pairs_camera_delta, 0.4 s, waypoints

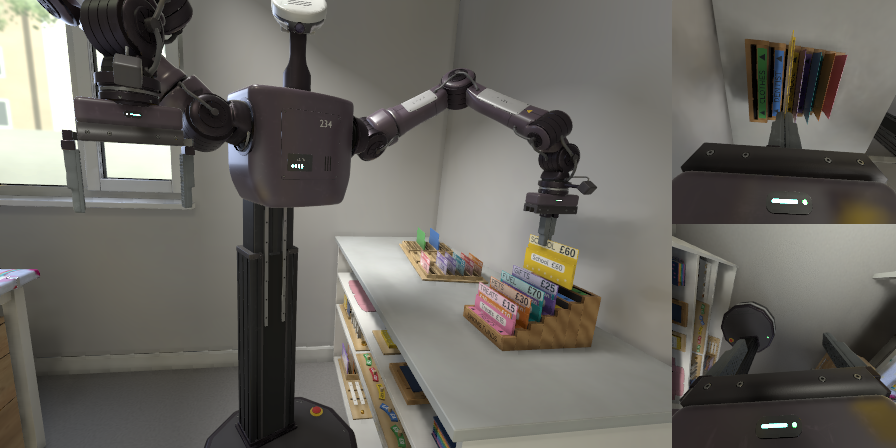R -262 -31 434, -5 98 19, -81 8 -59, 110. L 534 43 842, -4 98 20, -99 -1 -14, 0. Base. Camera 1198, 4 -98 -19

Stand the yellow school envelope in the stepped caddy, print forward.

R: position x=+0 y=+0 z=+0 | L: position x=-1 y=+36 z=+15 rotation rx=-0.5 ry=-0.5 rz=+0.2 | base forward=+0 left=+0 turn_left=+0.0
